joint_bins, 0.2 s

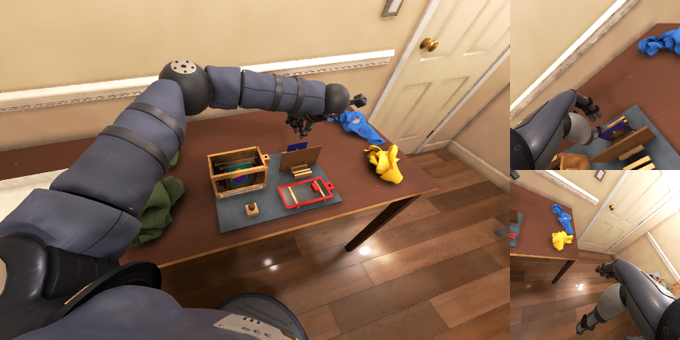R joints -42 87 89 107 92 -100 14, 385 -486 381, 0 0 -100, 100 0 0, 96, tips 15 -12 123, 21 106 124, 4 106 125, -13 107 122, -28 104 102. L joints 98 11 -105 76 59 -88 103, 659 65 157, 8 6 -99, -81 -58 -10, 14, tips 15 -33 125, 24 -61 126, 6 -61 125, -10 -40 66, -21 -39 59. Torso joints 630. Base. Head 21 49. Camera 123 28 558, 61 23 -76, 35 -93 0

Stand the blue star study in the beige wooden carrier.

128 128 128 128 128 128 128 255 128 128 128 128 128 128 128 128 128 128 128 128 128 128 128 122 128 126 127 123 131 131 35 128 128 128 128 128 128 128 128 128 128 128 128 128 128 128 128 128 128 128 128 128
